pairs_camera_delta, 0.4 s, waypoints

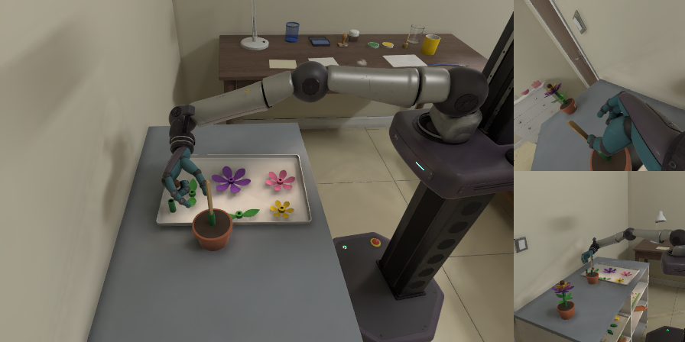R -146 61 776, 63 76 -18, -71 47 -53, 23, tips 16 20 124, 15 73 126, 6 43 74, -10 40 66, -22 39 60. Base. Camera 1533, 2 -74 -68

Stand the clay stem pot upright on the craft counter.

position x=+15 y=-8 z=+9 rotation rx=-0.1 ry=+1.5 rz=+1.1 grip=+1 thumb thumb_x=-1 thumb_y=+0 thumb_z=+0 index index_x=+0 index_y=+0 index_z=+0 middle middle_x=+0 middle_y=+0 middle_z=+0 ring ring_x=+0 ring_y=+0 ring_z=+0 little little_x=+1 little_y=+1 little_z=+0 | base forward=+0 left=+0 turn_left=+0.0
